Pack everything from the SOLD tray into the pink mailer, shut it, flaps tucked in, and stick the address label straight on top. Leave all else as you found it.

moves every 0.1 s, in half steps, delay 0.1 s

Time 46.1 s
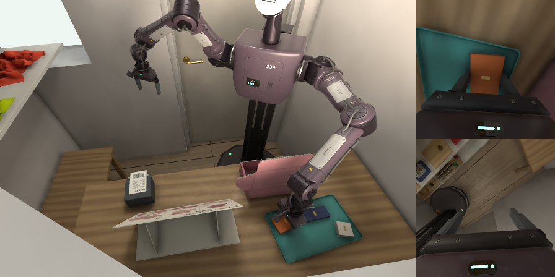C549 R413677487500600501408500539110e477572459 L572737330500600500462500592067e619630376

L502444501
L501418502499502502500
L501402504499506502500
L501394504499508502500
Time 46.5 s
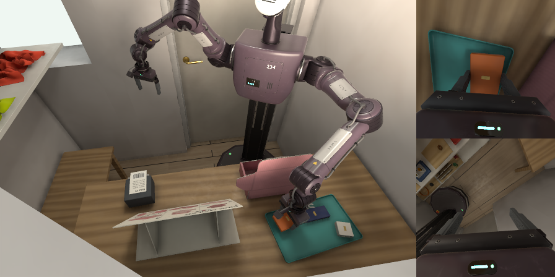C549 R413677487500600501408500539110e477572459 L572723329499600499463501593067e624621377

L502396506499508502500
L502396506499508502500e512450513
L500396508498508501500e506448515
L501396512498508501500e503444518
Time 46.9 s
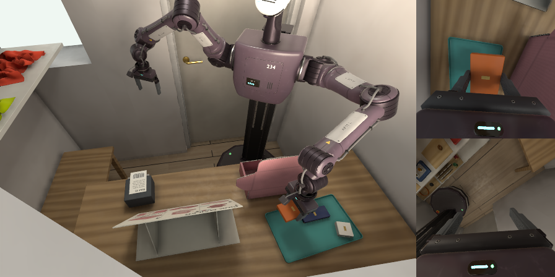C549 R413677487500600501408500539110e477572459 L572703330497600498468501595067e628613379

L501396516498508501500e502440522
L500396521498508501500e497436526
L501398527500506500500e494434531
L500402537500506500500e496430538
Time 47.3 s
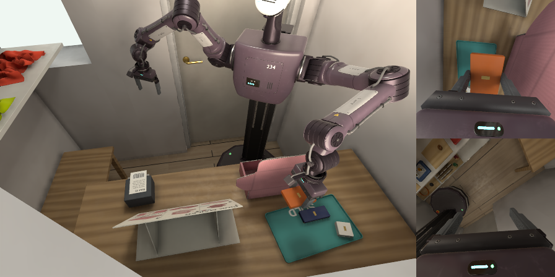C549 R413677487500600501408500539110e477572459 L572677334496600496475503597067e631595387

L499408548500506500500e501430546
L501418562500506500500e509442545
L501430575500506500500e516450548
L502448587500506500500e523464543
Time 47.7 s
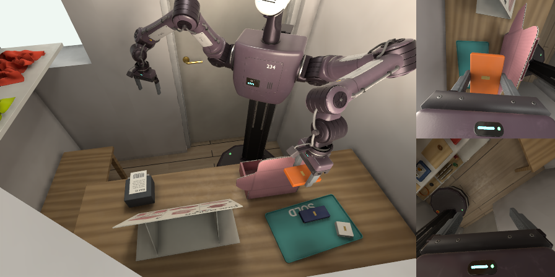C549 R413677487500600501408500539110e477572459 L571659344496600496479503598067e633585395

L503468597502504499500e530482533
L504492603502504499500
L506514600502504499500
L507538591502504499500
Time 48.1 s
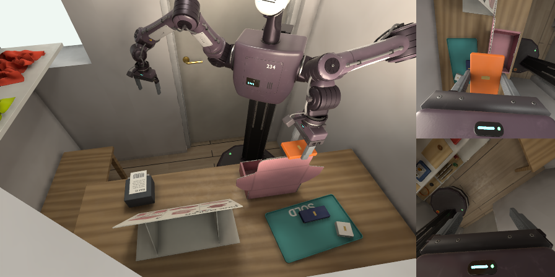C549 R413677487500600500408500539110e477572459 L572652367496600495483504598067e643581404

L509558583502504499500
L509576568504504499500e517526487
L513588552e508526483
L515596537501502498500e504538470
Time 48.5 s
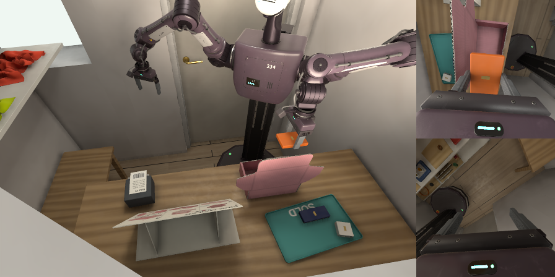C549 R413677487500600501408500539110e477572459 L573664382497600497485503599067e648585402

L514598527e498544463
L516600518502502499500e495540466
L516600512502502499500
L516600506502502499500e491556461
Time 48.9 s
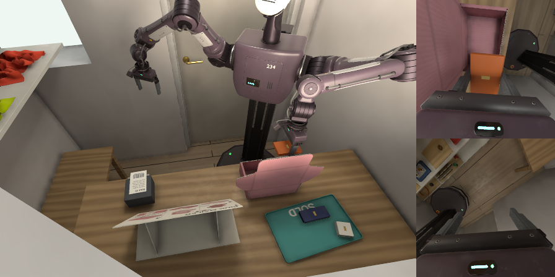C549 R413677487500600501408500539110e477572459 L576686388499600498487502599067e648593396

L515596502e495570462
L515578500500500500500e498562471
L510552499e495540483
L506526500500500500500
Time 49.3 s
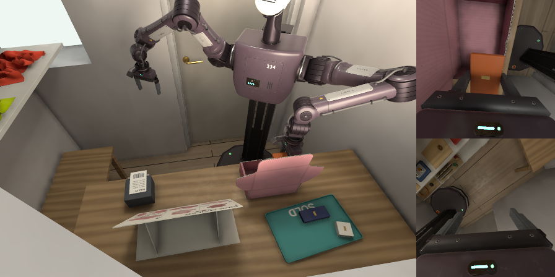C549 R413677486500600501408500539110e477572459 L579708389499600500487500599067e646608387

hold
hold
hold
hold
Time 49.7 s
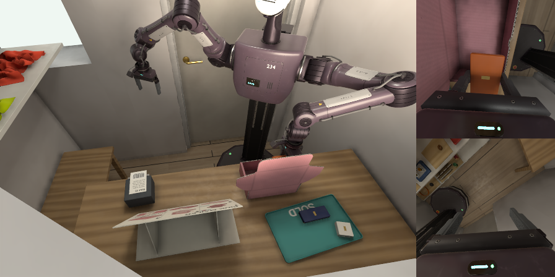C549 R413677487500600501408500539110e477572459 L580711389499600500487500599067e646609387

hold
hold
L500498500
hold
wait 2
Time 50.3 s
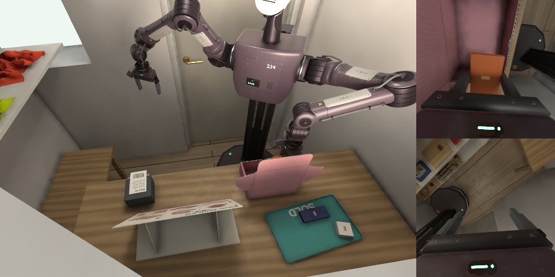C549 R413677487500600501408500539110e477572459 L579710388499600500487500599067e646609387

L480504495
L455508490
L432512486
L416516482
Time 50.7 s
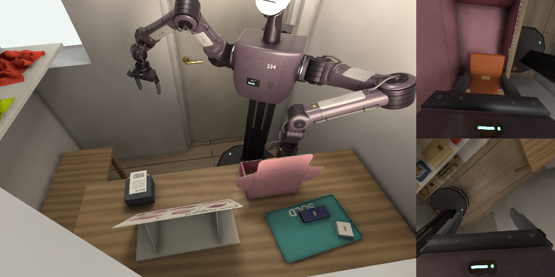C549 R413677487500600501408500539110e477572459 L573712387500600500487500599067e640608384

L413526481500498500500
L422538483e407518479
L451560489500500500500e427532483
L479578493e454544486
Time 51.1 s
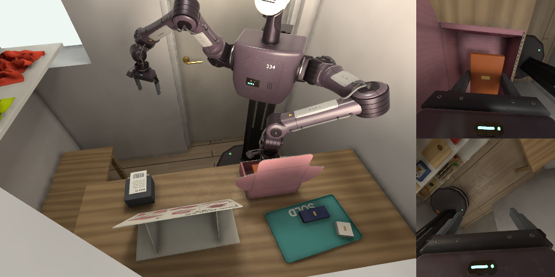C549 R413677487500600501408500539110e477572459 L554722382501600500487500599067e616613377

L499572496e474542491
L503554497e486534494
L504538499e496534495
L502528501500500500513e503540495
